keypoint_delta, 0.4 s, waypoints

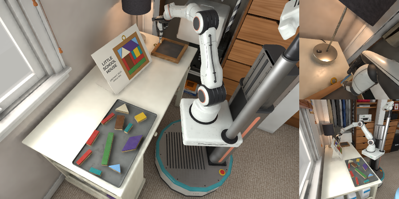R 99 882 1335, 0 100 -1, -25 0 97, 16, tips 21 40 177, 21 92 178, 9 62 106, -14 57 94, -31 56 85. Base. Camera 1760, 2 79 61, 100 -3 0

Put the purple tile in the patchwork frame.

R501522499502500489496500508t500493500i500508500m500500500r500500500l500500500 B500500500
